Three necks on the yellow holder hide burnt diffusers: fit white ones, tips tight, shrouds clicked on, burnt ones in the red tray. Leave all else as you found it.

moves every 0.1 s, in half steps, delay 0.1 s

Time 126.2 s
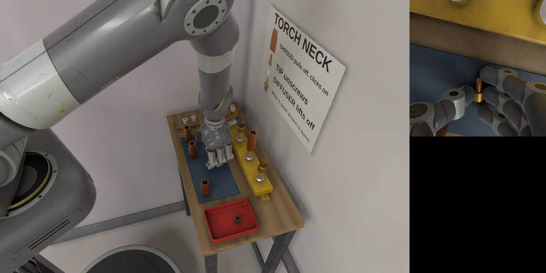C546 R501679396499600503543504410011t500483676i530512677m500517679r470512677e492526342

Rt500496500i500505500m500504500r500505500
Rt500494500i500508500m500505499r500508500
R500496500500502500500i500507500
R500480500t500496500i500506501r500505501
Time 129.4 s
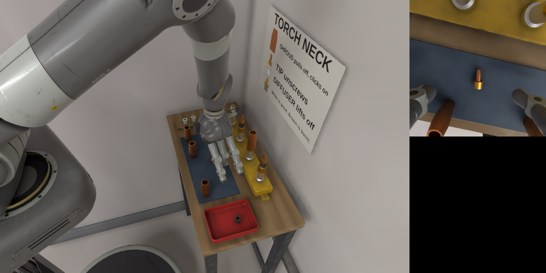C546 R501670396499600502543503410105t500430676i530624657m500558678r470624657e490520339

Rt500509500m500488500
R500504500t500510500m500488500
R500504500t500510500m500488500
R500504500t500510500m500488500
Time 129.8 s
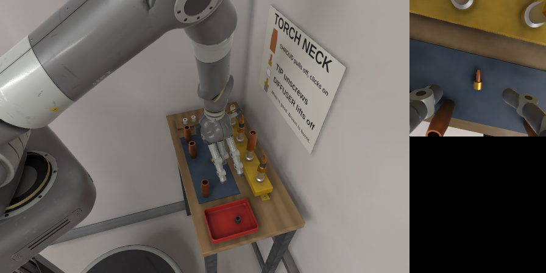C546 R501671395498600503543504410082t500439676i530624657m500544678r470624657e490521338

R500504500t500509500m500488500
R500504500t500512500m500488500
Rt500512500m500494500
R500502500t500512500m500495500
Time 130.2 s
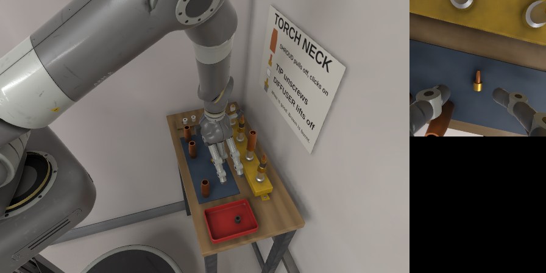C546 R501672396498600503543504410055t500451676i530624657m500529678r470624657e490521338

R498504499t500512500m500496500
Rt500512500
R500502500t500512500
R500502500t500505500
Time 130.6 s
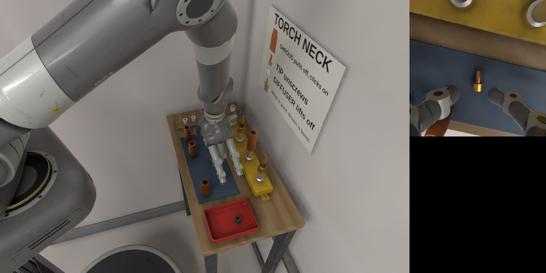C546 R501673395498600503543504410036t500464676i530624657m500523678r470624657e490522339

R500502500t500502499i500498502m500494498r500498502
Rt500503500i500501500m500499500r500501500
Rt500502499m500498499
R500502500t500505499i500496504m500496499r500496503
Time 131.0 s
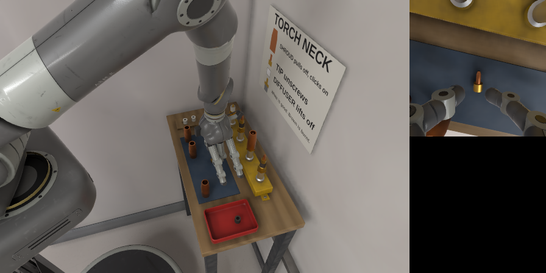C546 R501673396498600503543504410026t500470676i530624658m500520677r470623658e491522339

Rt500503500i500499500m500502500r500500499
Rt500501500m500499500r500500499
Rt500503500i500500499m500496499r500497502
Rt500499500i500505496m500501500r500502499
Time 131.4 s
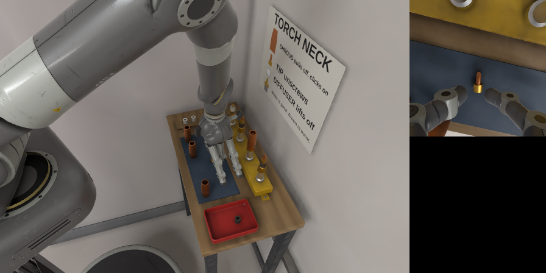C546 R501673396498600503543504410022t500474675i530620661m500520677r470623658e491522339

Rt500503499i500504496m500498499r500501500
Rt500501501i500505496m500505502r500503498
R500508500i500505496
R500518500m500504501
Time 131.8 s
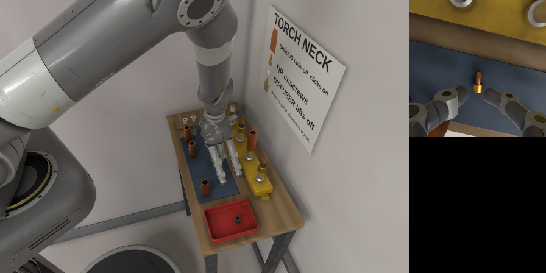C546 R501673396499600503543504410020t500475675i530619662m500518677r470624657e491522339

R500522500i500504496
R500520500500498500500i500503497
R498518499i500503497
R500516500t500505500i500503497m500496500
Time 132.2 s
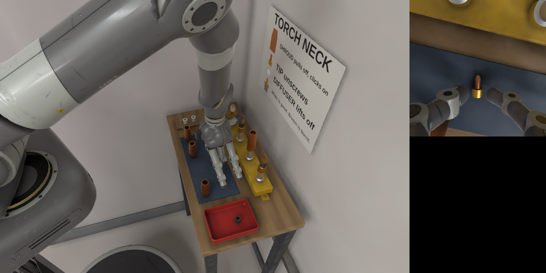C546 R501677396498600503544504410023t500476676i530622660m500522678r470624657e492525341

Rt500506500
R500504500500498500500m500496500
R498502499500500500500t500506500m500496500
Rt500505500m500496501
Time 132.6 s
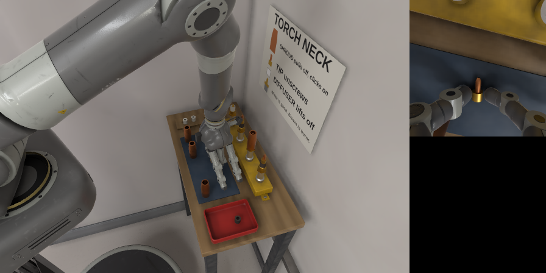C546 R501680396498600503545504411015t500480676i530621660m500519678r470624657e493527341

R500502500m500496501
R500502500500498500500t500501499m500499499
Rt500504498i500502498m500495497r500497502
Rt500505498i500498502m500493497r500493506
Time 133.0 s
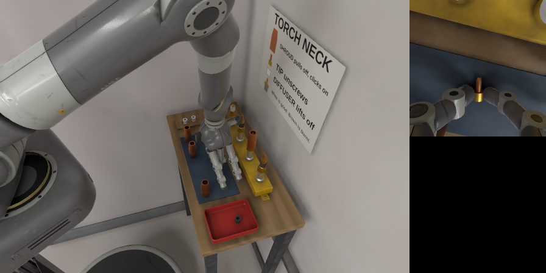C546 R501679395498600503545503411011t500483676i530621660m500517679r470624657e493527342

R500502500500502500500i500495504r500493506
Ri500494505r500492506
Ri500494504r500492506
Ri500495504r500492506
